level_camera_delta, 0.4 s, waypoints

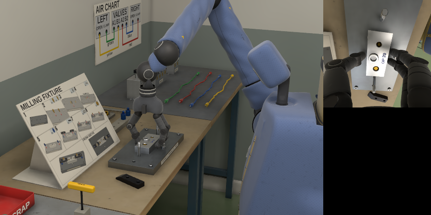R -37 718 1688, 2 100 0, 96 -2 -30, 61, tips 0 -42 176, 15 42 178, -15 41 178. Base. Camera 766, 1 33 94, 100 -2 0

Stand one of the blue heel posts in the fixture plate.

R495454517500499500503t500499500i500501500m500501500 B500500500
